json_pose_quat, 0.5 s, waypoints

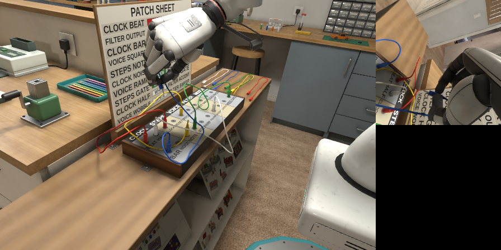R 585 93 185, 53 1 -85, 17 98 12, 0, tips 25 53 155, 27 77 157, 9 64 89, -15 61 80, -31 60 72. Base. Camera 234 579 421, 40 -76 -51, -87 -50 6
{"arm": {"position": [0.585, 0.093, 0.185], "rotation": [0.275, 0.098, 0.956, 0.033], "gripper": 0.000, "thumb": [0.025, 0.053, 0.155], "index": [0.027, 0.077, 0.157], "middle": [0.009, 0.064, 0.089], "ring": [-0.015, 0.061, 0.080], "little": [-0.031, 0.060, 0.072]}, "base": [0.000, 0.000, 0.000]}

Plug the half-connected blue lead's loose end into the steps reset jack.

{"arm": {"position": [0.593, 0.058, 0.183], "rotation": [0.334, -0.185, 0.923, 0.041], "thumb": [0.025, 0.061, 0.151], "index": [0.028, 0.069, 0.153], "middle": [0.009, 0.064, 0.090], "ring": [-0.015, 0.062, 0.079], "little": [-0.031, 0.059, 0.072]}}
